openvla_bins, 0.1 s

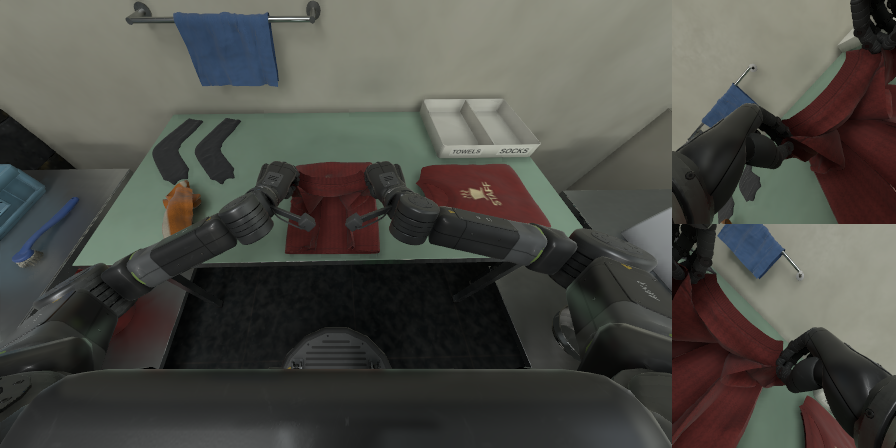R 94 -98 592, -1 4 100, -23 -97 4, 0, tips 17 46 121, 21 58 125, 4 56 125, -13 52 122, -28 53 109. L -118 -98 593, -1 4 100, -24 97 -5, 0, tips 18 -44 122, 24 -58 126, 4 -57 125, -13 -50 122, -28 -52 109. Base. Head 0 54. Camera 578, 0 -55 -83

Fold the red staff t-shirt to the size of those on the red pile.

128 138 130 130 128 128 0 128 128 128 128 128 128 128 128 128 128 128 128 128 128 128 128 138 130 130 129 128 0 128 128 128 128 128 128 128 128 128 128 128 128 128 128 128 128 128 128 128 128
